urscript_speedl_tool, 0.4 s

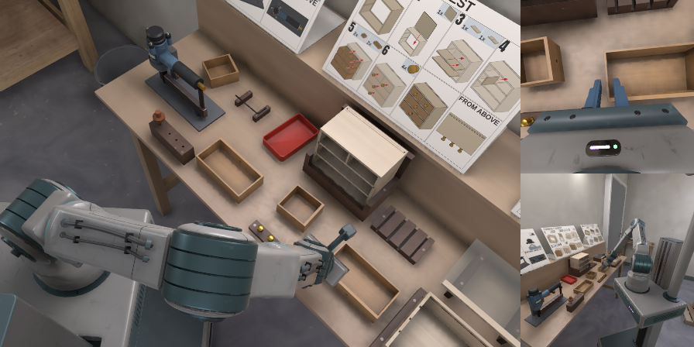R 199 987 359, 35 87 35, 69 1 -72, 20. Base. Camera 1030, 3 86 51, 100 -4 0

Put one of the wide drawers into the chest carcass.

speedl(in_tool([-0.011, 0.000, 0.019, -0.01, -0.01, -0.01]), a=5)
rq_move(209)
set_base([0.000, 0.000, 0.000])
